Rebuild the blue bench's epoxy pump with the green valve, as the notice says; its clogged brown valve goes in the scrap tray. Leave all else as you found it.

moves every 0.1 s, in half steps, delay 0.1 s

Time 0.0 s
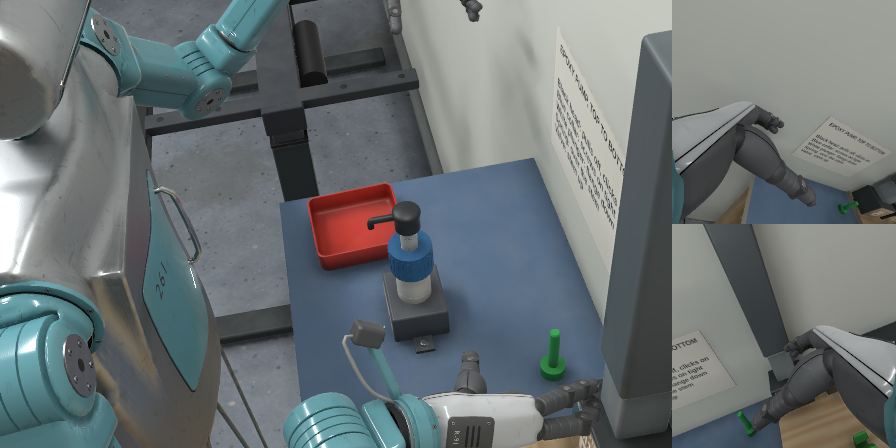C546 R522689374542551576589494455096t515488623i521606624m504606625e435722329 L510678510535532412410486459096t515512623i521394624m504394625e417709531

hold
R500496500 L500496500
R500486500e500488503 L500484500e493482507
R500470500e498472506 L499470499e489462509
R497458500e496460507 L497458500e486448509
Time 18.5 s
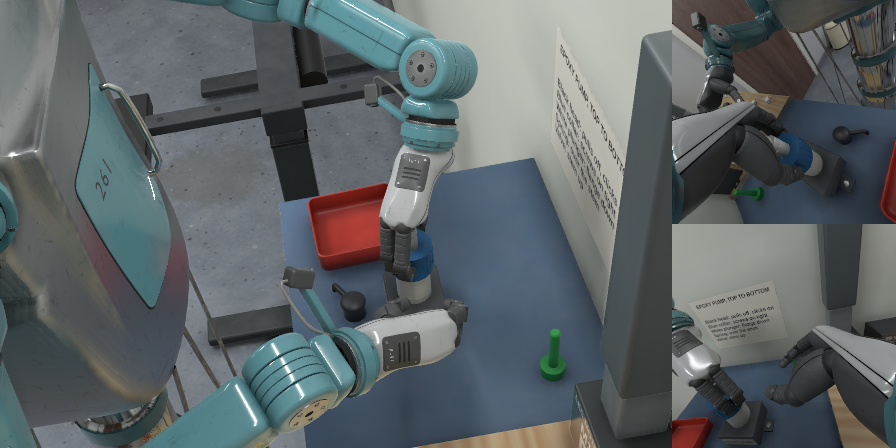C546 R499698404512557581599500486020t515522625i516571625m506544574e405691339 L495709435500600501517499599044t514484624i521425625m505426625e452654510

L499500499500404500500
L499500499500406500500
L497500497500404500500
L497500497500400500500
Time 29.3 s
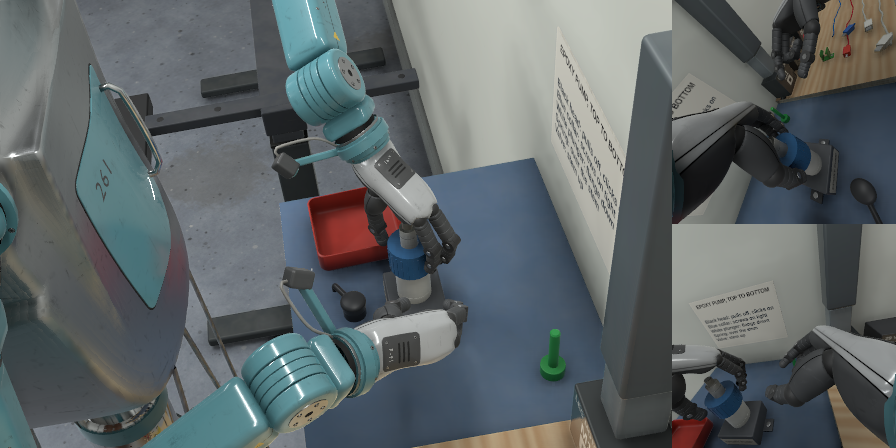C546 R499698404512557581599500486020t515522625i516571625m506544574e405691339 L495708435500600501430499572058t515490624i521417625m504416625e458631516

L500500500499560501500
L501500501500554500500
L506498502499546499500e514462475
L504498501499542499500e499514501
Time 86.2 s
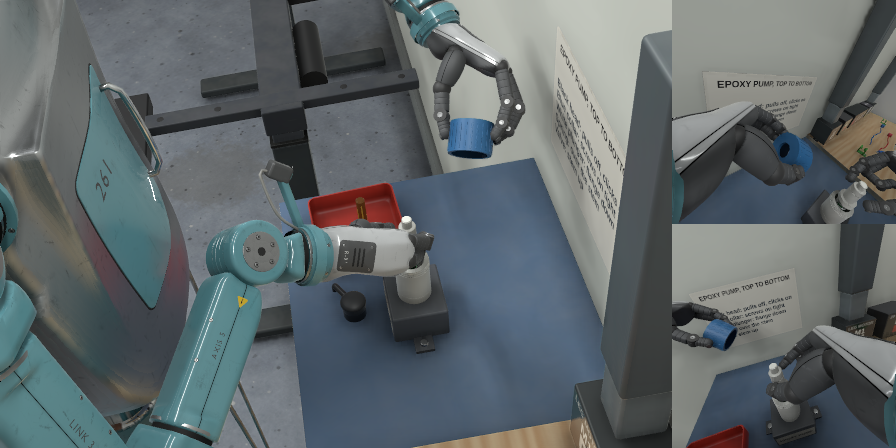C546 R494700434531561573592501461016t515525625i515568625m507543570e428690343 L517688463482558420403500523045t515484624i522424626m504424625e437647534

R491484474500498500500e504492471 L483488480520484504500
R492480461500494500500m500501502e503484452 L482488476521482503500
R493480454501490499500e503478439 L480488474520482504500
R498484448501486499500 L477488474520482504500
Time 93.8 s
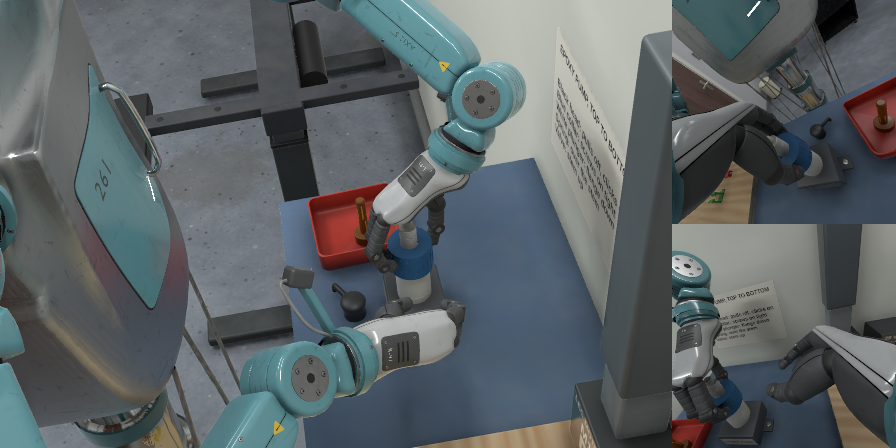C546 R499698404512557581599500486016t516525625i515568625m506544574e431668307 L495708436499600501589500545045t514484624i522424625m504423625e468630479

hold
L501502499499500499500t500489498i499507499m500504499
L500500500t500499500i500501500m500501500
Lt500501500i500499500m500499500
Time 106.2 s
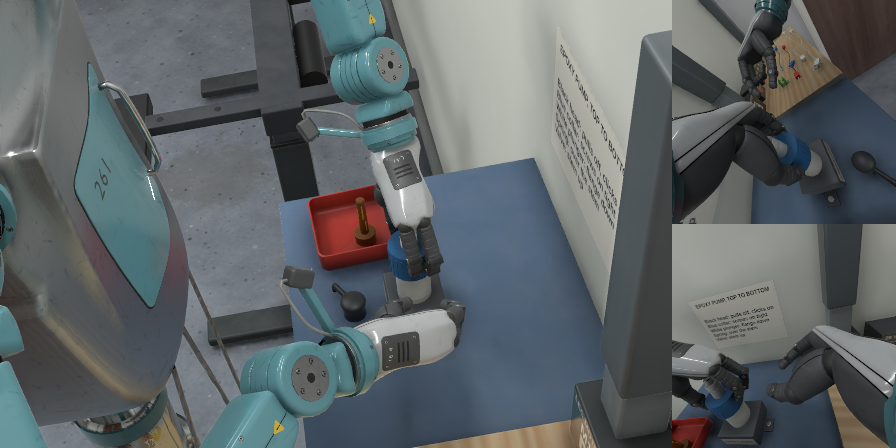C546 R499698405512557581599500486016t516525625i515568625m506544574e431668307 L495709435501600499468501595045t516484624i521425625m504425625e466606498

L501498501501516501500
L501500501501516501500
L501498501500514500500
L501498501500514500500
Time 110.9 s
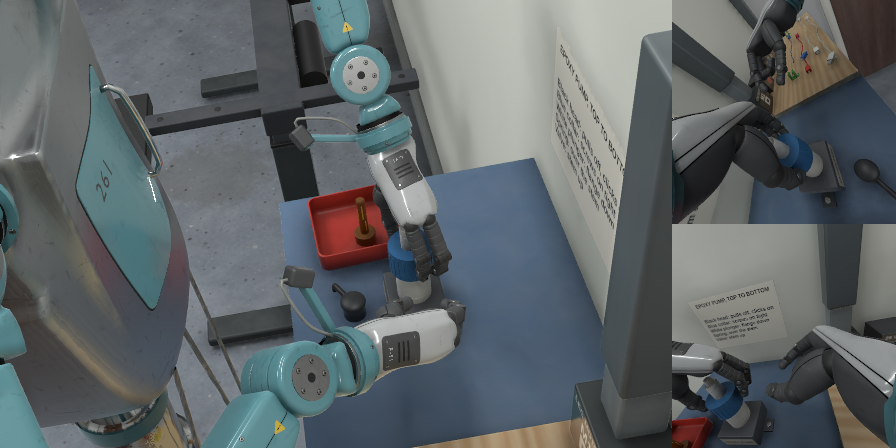C546 R499698405512557581599500486016t516525625i515568625m506544574e431668307 L496709435500600499440501580057t515490624i521417626m504417625e466605498

L499502501501402501500e500570530
L499502504501426501500e500564521
L499502504501464501500
hold
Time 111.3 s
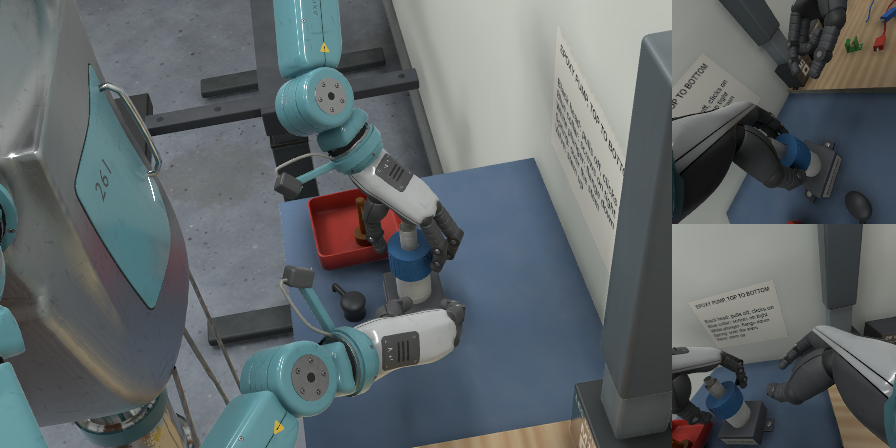C546 R499698405512557581599500486016t516525625i515568625m506544574e431668307 L495709435499600500406499535057t515490624i521417626m504417625e466616501

hold
hold
Le499506504
Le494528519
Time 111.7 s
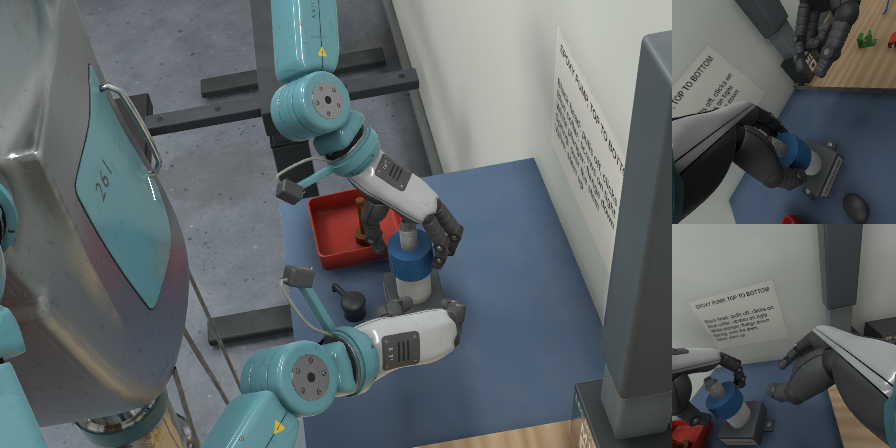C546 R499698405512557581599500486016t516525625i515568625m506544574e431668307 L495709435500600500406500534057t515490624i521417626m504417625e466617502

Le488548535
L500500500e484560536
Le481564534
Le479562530
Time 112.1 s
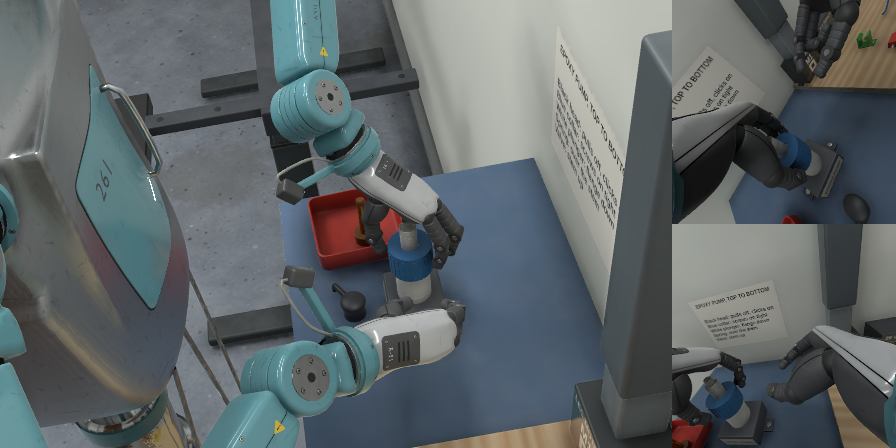C546 R499698405512557581599500486016t516525625i515568625m506544574e431668307 L495709435499600500406500534057t515490624i521417626m504417625e463628508

hold
hold
hold
Le491524508
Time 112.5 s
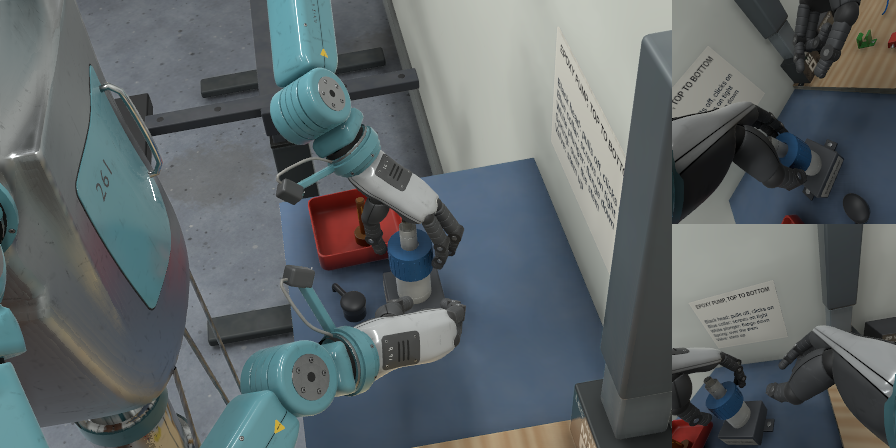C546 R499698405512557581599500486016t516525625i515568625m506544574e431668307 L495709435500600500406500534057t515490624i521417626m504417625e461632510

Le478552516
Le470570519
Le467574513
Le464574508
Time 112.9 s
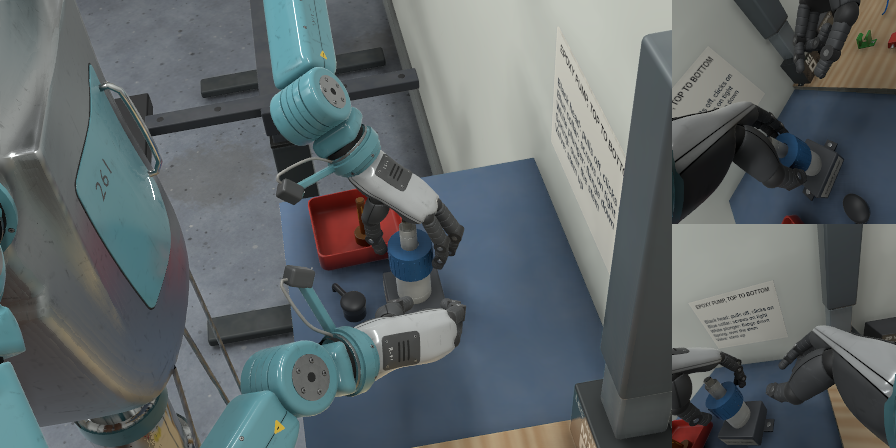C546 R499698405512557581599500486016t516525625i515568625m506544574e431668307 L495709435500600500406500534057t515490624i521417626m504417625e456645513

Le462572501
Le460572497
Le458570490
Le457568486
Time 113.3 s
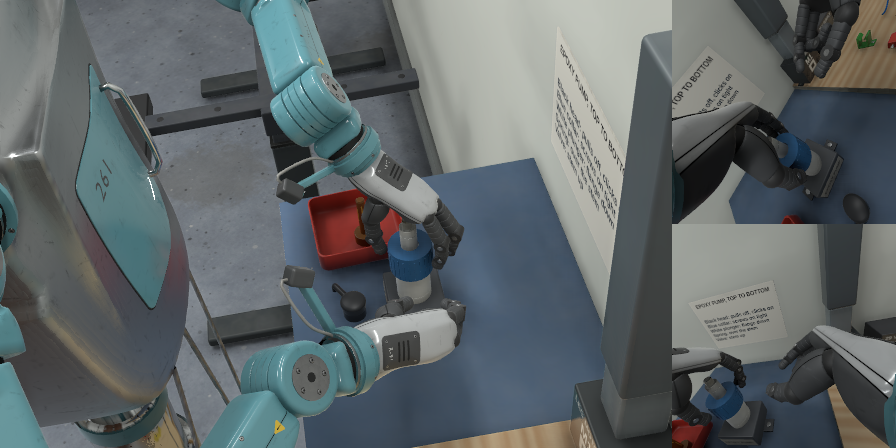C546 R499698405512557581599500486016t516525625i515568625m506544574e431668307 L495709435499600500406499534057t515490624i521417626m504417625e448659513

Le455566479
L500502500t500494500i500505500m500505500e462554480
Le479528487
Lm500505500
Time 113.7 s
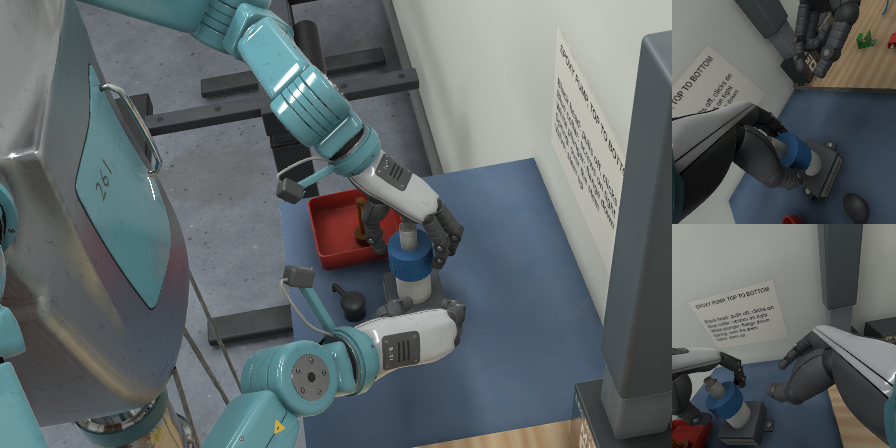C546 R499698405512557581599500486016t516525625i515568625m506544574e431668307 L495709435499600500406500534053t515487624i521419626m504420625e440670509

L501502499t500496500i500505500m500505500
L500502500500510500500t500501500i500505500m500505500
L499500499500532500500t500498500i500502500m501501500
L497502500500560500500t501489499i500505499m501502499
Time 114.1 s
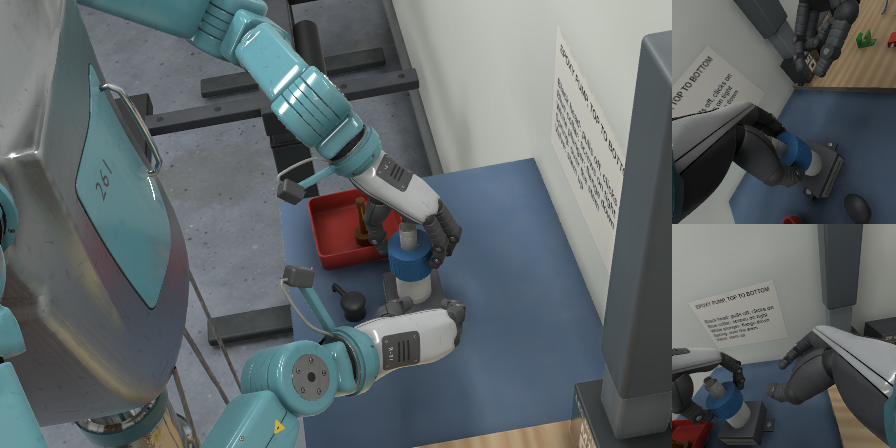C546 R499698405512557581599500486016t516525625i515568625m506544574e431668307 L495709435500600500408500539048t515486624i521423626m503424626e441668511

L496502502500588500500t501481497i500510498m501505498
L496502502500602500500t502479497i500512498m500507498e533434535
L499502501499602501500i500514497m500509498e547422520
L499502501499596501500e551428500
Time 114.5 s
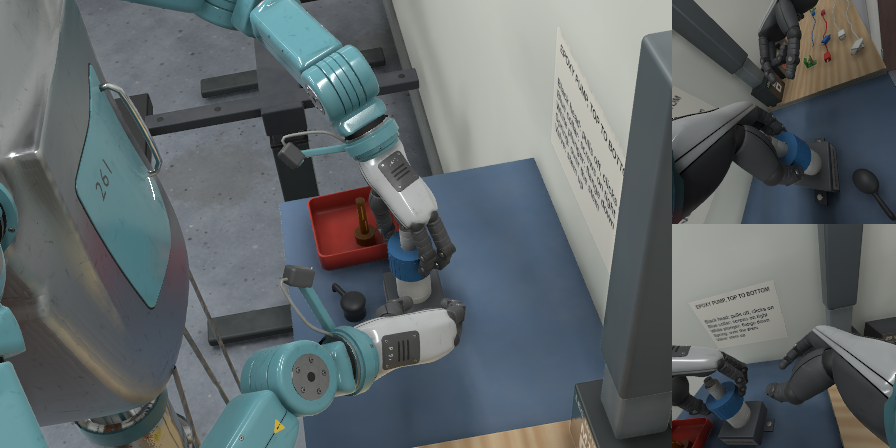C546 R499698405512557581599500486016t516525625i515568625m506544574e431668307 L495709435500600501447499585045t514483624i521423625m504423625e447656517

L500500503499592501500
L500500503500594500500t502480496i499513498
L500500503500600500500
L500500503499608501500
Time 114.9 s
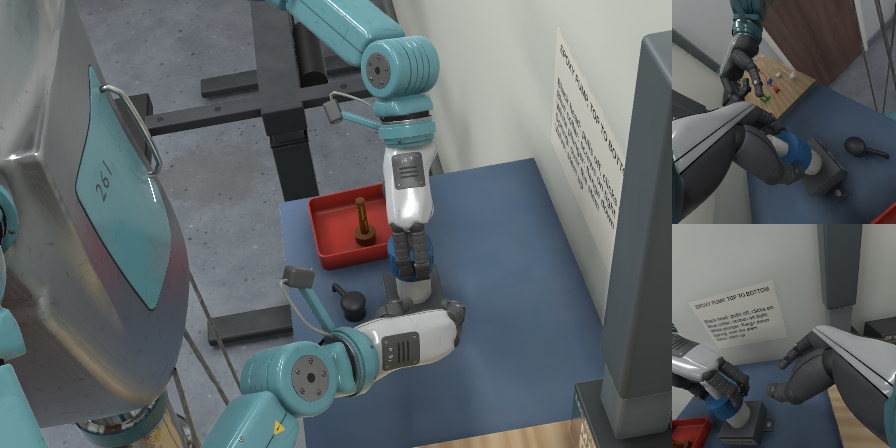C546 R499698405512557581599500485016t516525625i515568625m506544574e431668307 L495710435500600501511499599045t516483624i521423625m504424625e455650509

L499500501499598501500
L499500501499572501500
L499500501500542500500t496481496i500515497
L499500501500520500500t492482496
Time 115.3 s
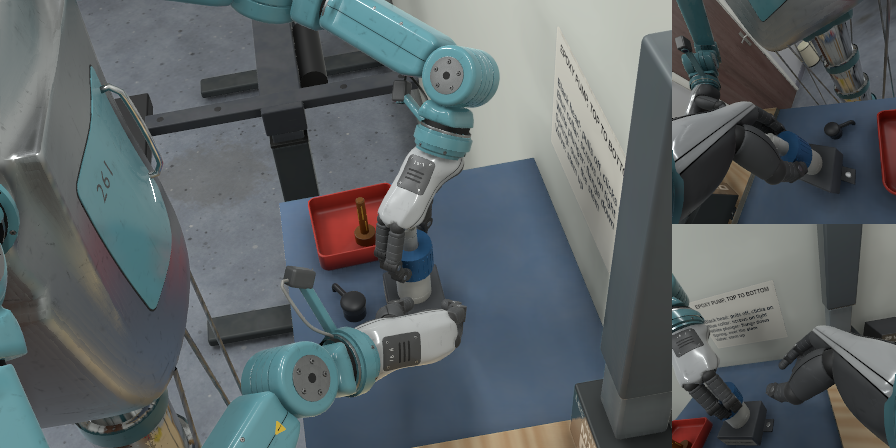C546 R499698404512557581599500486016t516525625i515568625m506544574e431668307 L495710436499600499565501576043t523482624i520423625m503424625e461649495

Lt490482496
Lt489482496
hold
Lt491487498i501511499m501505499
L499498501t497496500i500504500m501502500
Lt500501500i500499500m500499500
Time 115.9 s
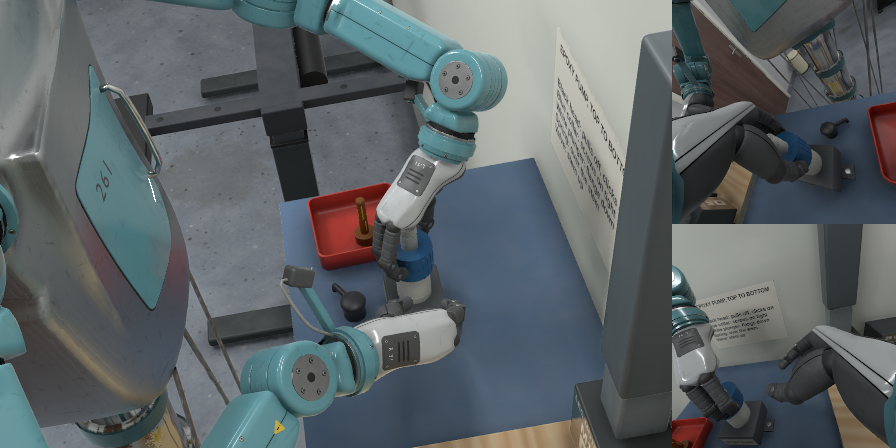C546 R499698405512557581599500486016t516525625i515568625m506544574e431668307 L495709436500600500568501573044t523483624i520423626m503424626e461649494

Lt500501500i500499500m500499500
Lt500502500i500498500m500498500
Lt500502500i500498500m500498500
Lt498506500i500494500m500494500
Lt496506500i501495500m501493500
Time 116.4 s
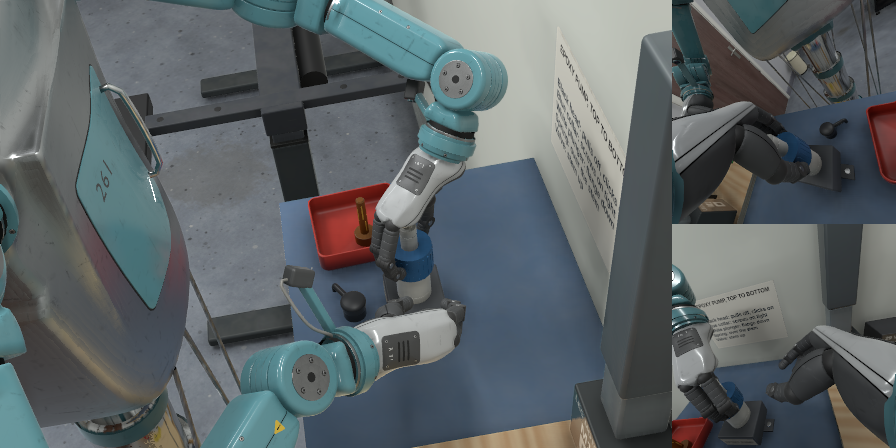C546 R499698405512557581599500486016t516525625i515568625m506544574e431668307 L495709436500600500569501573051t523486624i520419626m503420626e461649494

Lt494505500m501495500
Lt495503500
L500498500t496501500
L500488500
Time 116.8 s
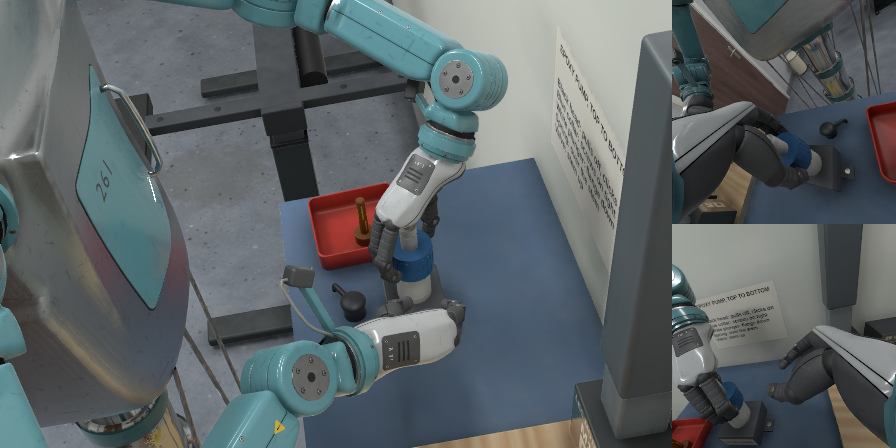C546 R499698405512557581599500486016t516525625i515568625m506544574e431668307 L495709436499600500569501573060t517491624i521416626m504415626e461649494

L500472500e505480510
L500450500t499500500
L500434500
L496440499500498500500
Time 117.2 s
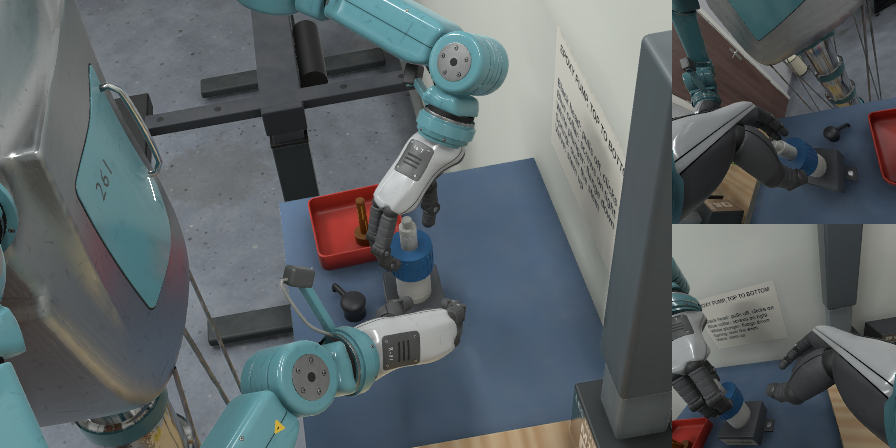C546 R499698405512557581599500486016t516525625i515568625m506544574e431668307 L495700436500600500569501573060t515491624i521416626m504415626e462644497

L489460501500494500500
L473492503500488500500
L458520505500484500500
L444550506500478500500
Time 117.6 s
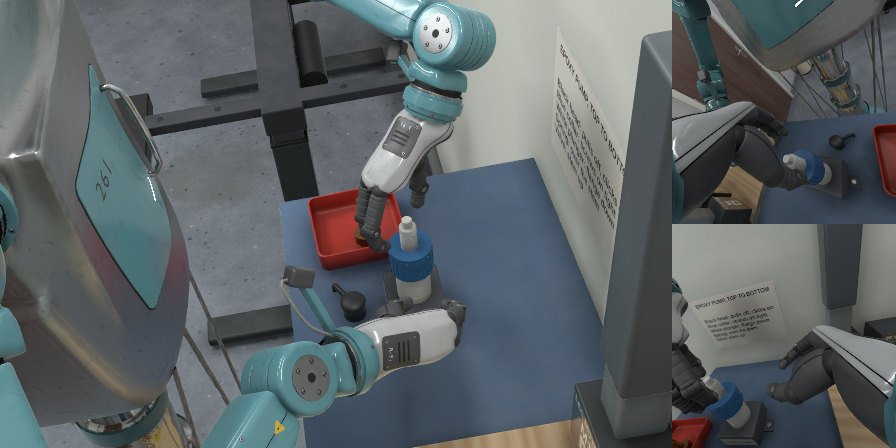C546 R499698405512557581599500486016t516525625i515568625m506544574e431668307 L490697436500600500563500578060t515491624i521416626m504415626e460644504

L437570505500472500500
L439584505500470500500e458542548
L451590504499470501500e460540536
L465590504499470501500
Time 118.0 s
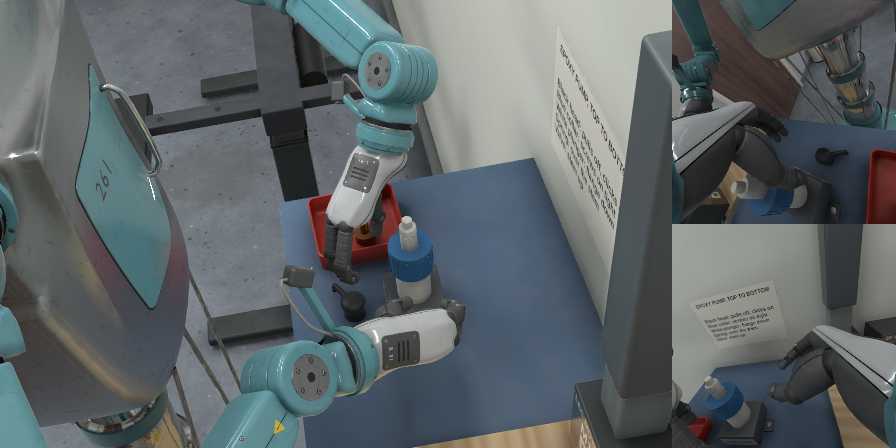C546 R499698405512557581599500486016t516525625i515568625m506544574e431668307 L478713437500600500546500589060t515491624i521416626m504415626e452653513

L477586501500474500500
L489566501500484500500
L496542502500492500500
L500520500
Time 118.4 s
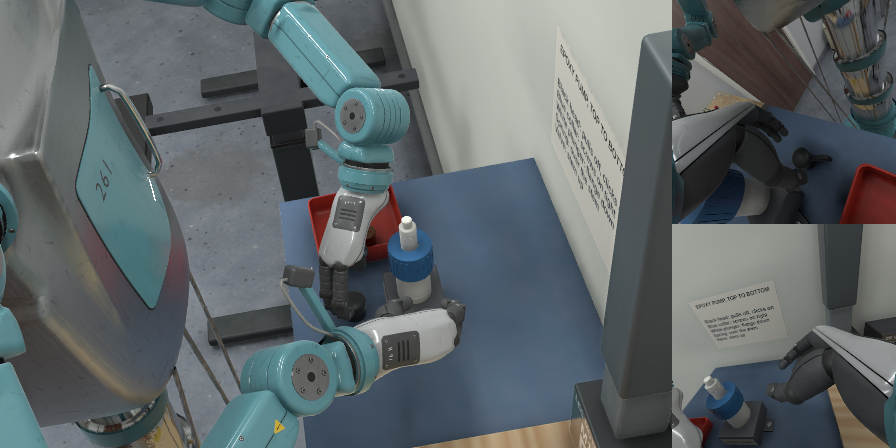C546 R499698405512557581599500486016t516525625i515568625m506544574e431668307 L475727437499600500534500594060t515491624i521416626m504415626e447659514

hold
hold
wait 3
L500508500t500497500i500502500m501503500
L500520500t500495500i500505500m501505500
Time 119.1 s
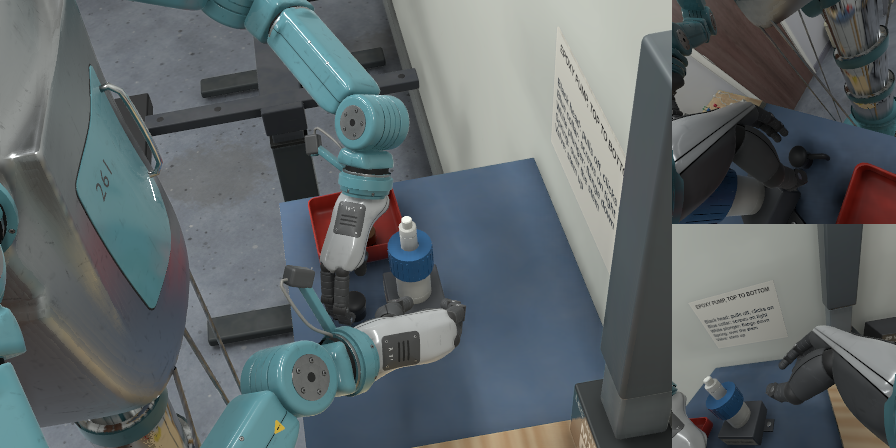C546 R499698405512557581599500486016t516525625i515568625m506544574e431668307 L475728437500600500533500594060t515491624i521416626m504416626e446660514

L497530500t500495500m500505500
L499536501t500495500i500505500m500505500
L500530500t500496500i500505500m500505500
L500520500t500496500
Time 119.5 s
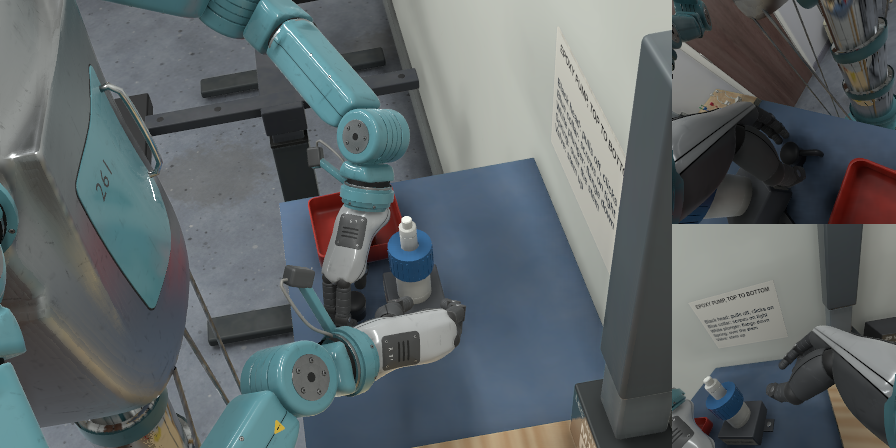C546 R499698405512557581599500486016t516525625i515568625m506544574e431668307 L475735437500600500533500594047t515485624i521422626m504422626e445663512

L500510500t500496500i500503500
Lt500499500i501501500
Lt500499500
hold
hold
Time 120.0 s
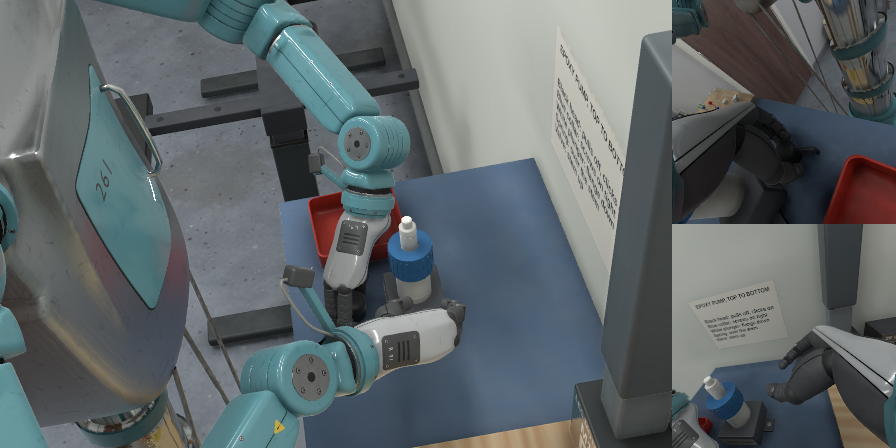C546 R499698405512557581599500486016t516525625i515568625m506544574e431668307 L475736437500600500533500594042t516482624i522425626m504424626e445664511

Lt500495500i500506500m500506500
hold
Li500506500m500506500
Lt499496500i500506500m500506500
Lt499496500i500506500m500506500
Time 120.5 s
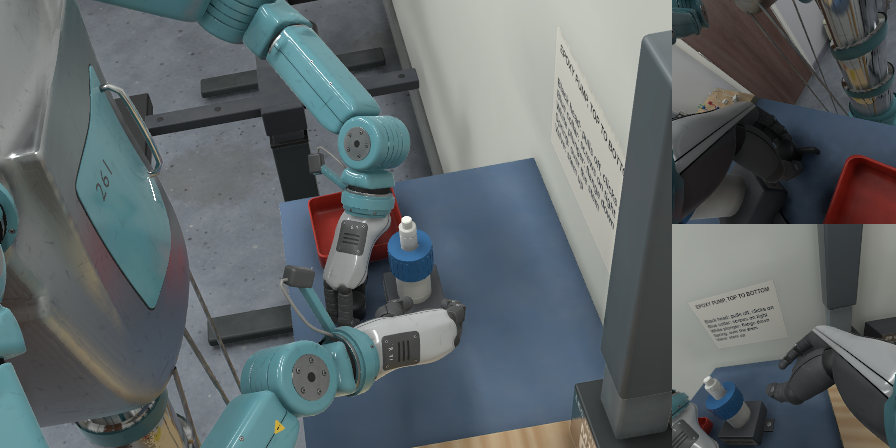C546 R499698405512557581599500486016t516525625i515568625m506544574e431668307 L475736437500600500533500594030t515477624i522432626m504432626e445664511

Lt500496500i500506500m500506500
Lt501500500i500501500m500506500
Lt500496499i499503499m500501499
Lt500492498i499505498m500501498
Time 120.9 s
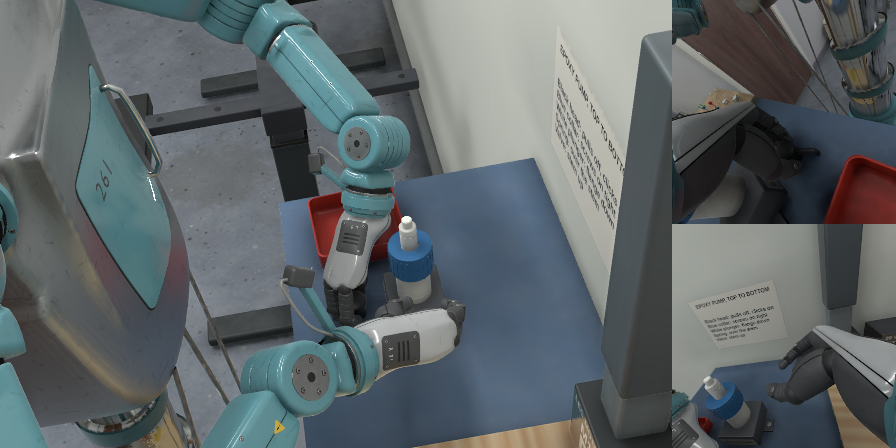C546 R499698405512557581599500486016t516525625i515568625m506544574e431668307 L475736437500600500533500594026t515477625i521435626m504437626e445664511

Lt500488497i499506498m500501498
L500494500t500491498i500505499m500502499
L500484500t501493499
L500470500500494500500
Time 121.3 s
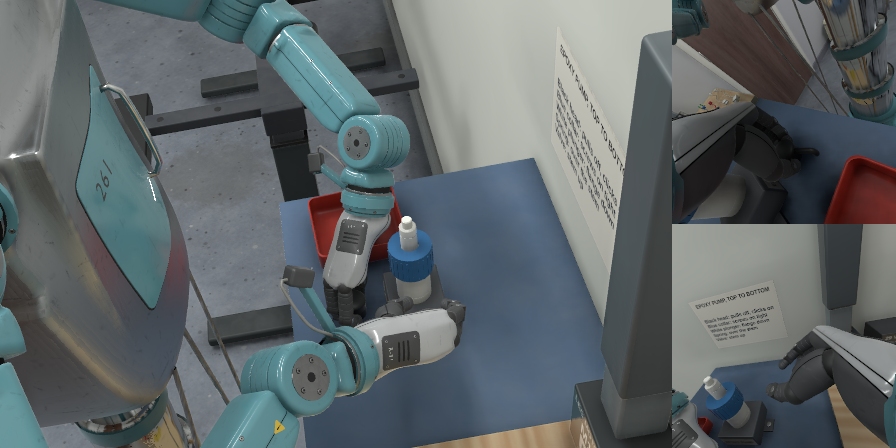C546 R499698405512557581599500486016t516525625i515568625m506544574e431668307 L475735437500600500533500594024t515475624i521435626m504435625e445663512

L501458499500484500500
L506446500500474500500e498472533
L508434499500466500500t501492498e499468537
L511428499500462500500t501491498i499506498m500503499e498468536
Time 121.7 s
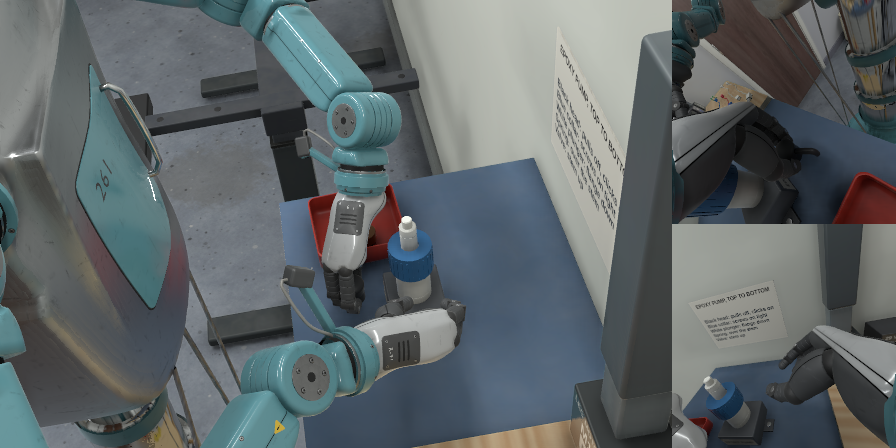C546 R499698405512557581599500486016t516525625i515568625m506544574e431668307 L476724437500600500517500599024t515475624i521436626m504436625e445658518

L514426499500462500500t501490498e499470531
L518426497499462501500t501490498i500507498e500470524
L521426497499460501500i500507498
L524428497500460500500
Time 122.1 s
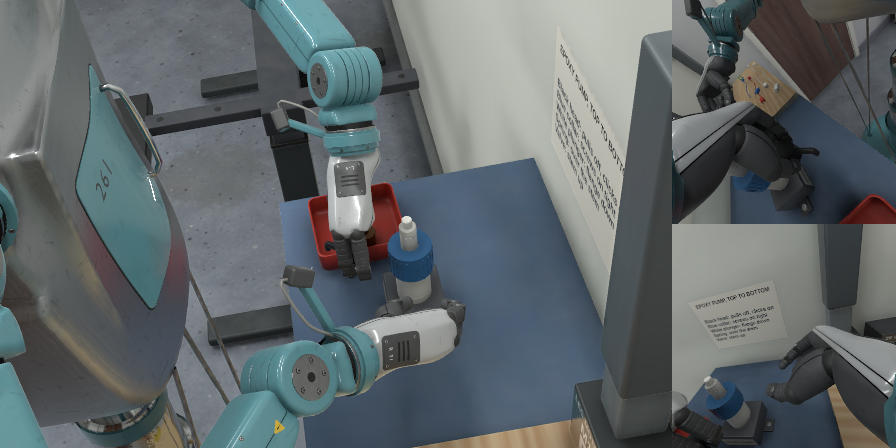C546 R499698405512557581599500486016t516525625i515568625m506544574e431668307 L479709437500600500490500599024t515474624i521436625m504436625e445652523

L527428497500462500500
L531430495500462500500
L534430495500460500500
L535434494500460500500
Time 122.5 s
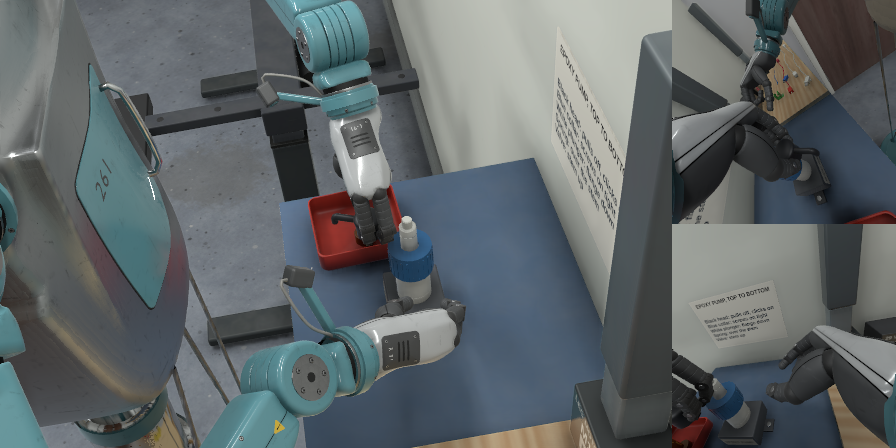C546 R499698405512557581599500486016t516525625i515568625m506544574e431668307 L486694436500600500462500593024t515474624i521436625m504436625e447647524

L539440495500462500500
L542458495500466500500
L537484495500472500500
L525510496500478500500
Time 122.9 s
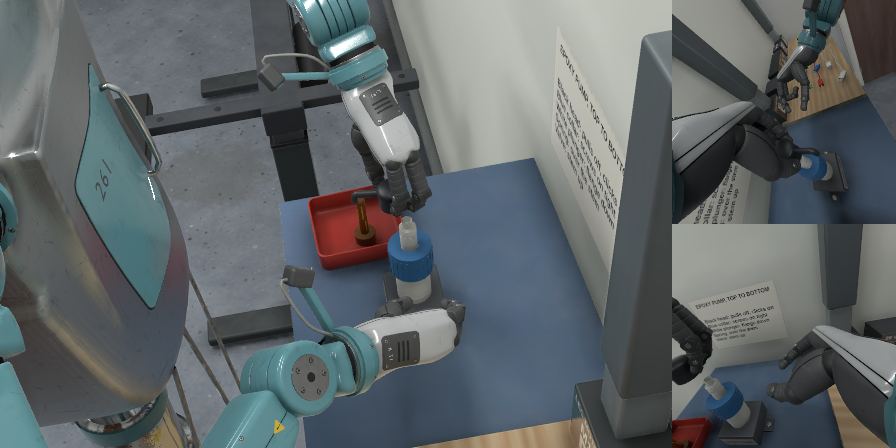C546 R499698405512557581599500486016t516525625i515568625m506544574e431668307 L494685435500600500441500581024t515474624i521436625m504436625e451644521

L513526498500484500500
L504526501500490500500
L500514500500494500500
hold
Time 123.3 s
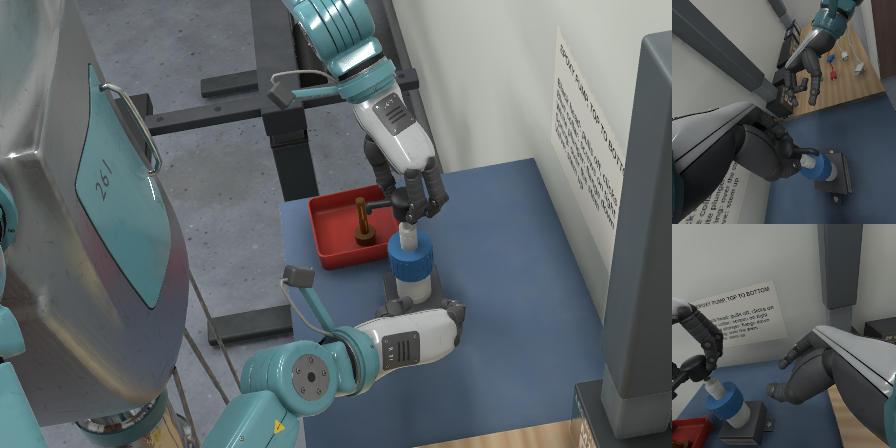C546 R499698405512557581599500486016t516525625i515568625m506544574e431668307 L495689435500600500434500575024t515474624i521436625m504436625e450647520

hold
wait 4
L499500501
hold
hold
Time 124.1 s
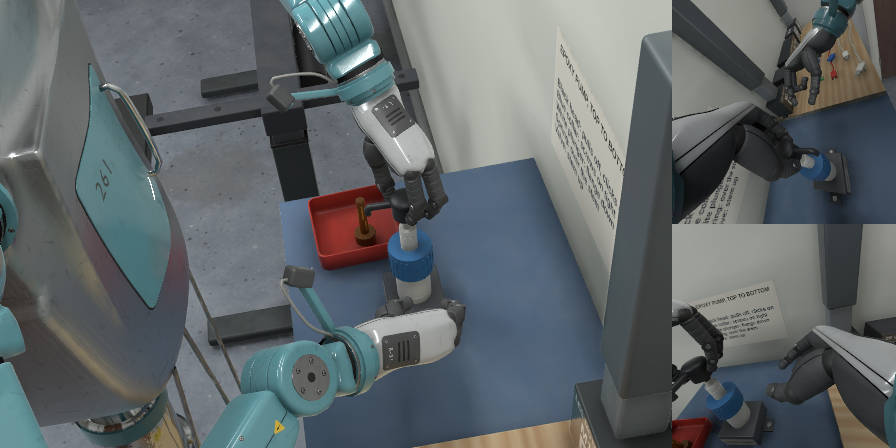C546 R499698405512557581599500486016t516525625i515568625m506544574e431668307 L495689435500600500434500575024t515474624i521436625m504436625e450647520

hold
L501504501
L500508503499500501500
L500510503
L500510503499500501500
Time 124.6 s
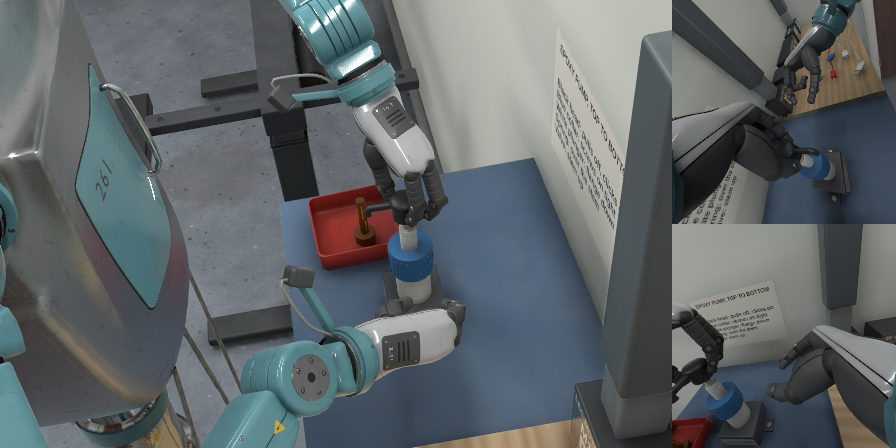C546 R499698405512557581599500486016t516525625i515568625m506544574e431668307 L495691435499600500434500575024t515474624i521436625m504436625e450648520

L500512500
L500512500
L500514500
L500520500500500500500
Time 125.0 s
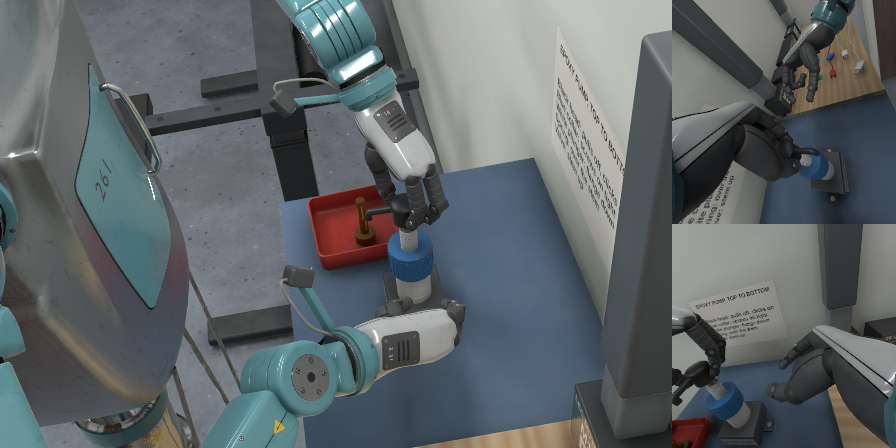C546 R499698405512557581599500486016t516525625i515568625m506544574e431668307 L495692435499600499434501575023t515474624i521436625m504436625e449648520

hold
hold
hold
Lt500495499i500503499m500501500
L497512503t500499500i500500501m500500501
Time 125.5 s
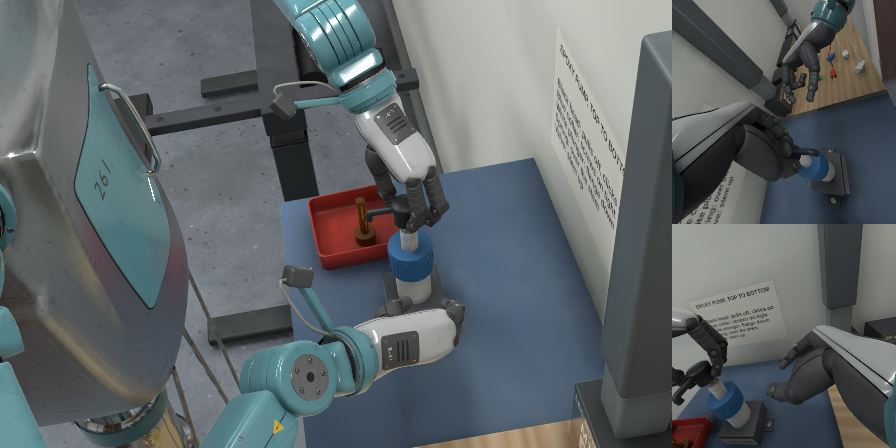C546 R499698405512557581599500486016t516525625i515568625m506544574e431668307 L495693435500600498434501575023t515475624i521437625m504436625e449649520

Lt500501500i500499500m500499500
Lt500501500i500498500m500498500
Lt500502500m500497500
Lt500503500i500497500m500497500
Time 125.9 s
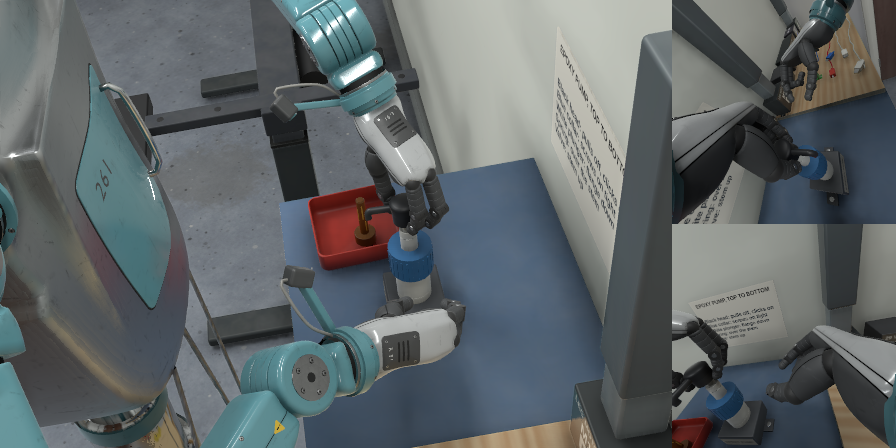C546 R499698405512557581599500486016t516525625i515568625m506544574e431668307 L495694435499600499434500575027t514477624i522435625m504435625e449649520

Lt501505500i500493500m500493500
Lt501503500
Lt501501500i500495500m500495500
hold
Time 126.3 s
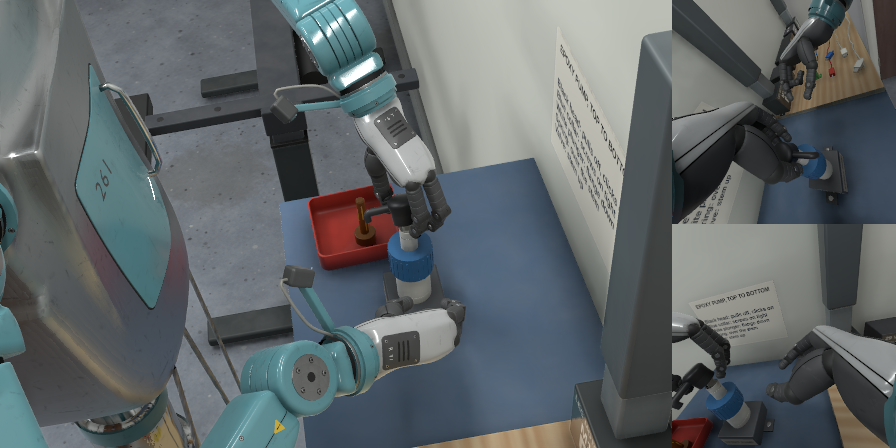C546 R499698405512557581599500486016t516525625i515568625m506544574e431668307 L495694435499600499434500575037t515481624i522428625m504428625e449649520

hold
hold
L501498499
L503496497
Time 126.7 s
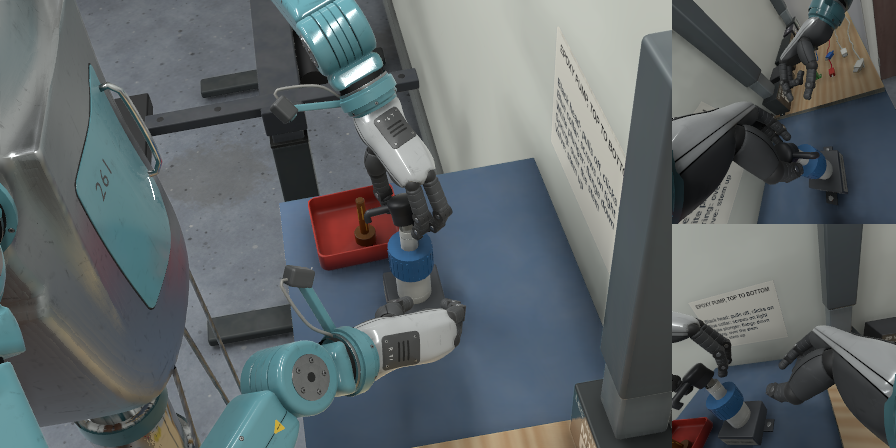C546 R499698405512557581599500486016t516525625i515568625m506544574e431668307 L495694435499600499434500575038t515480624i522427625m504427625e449649520

L503494497
L503492497
L503492497
L503494497
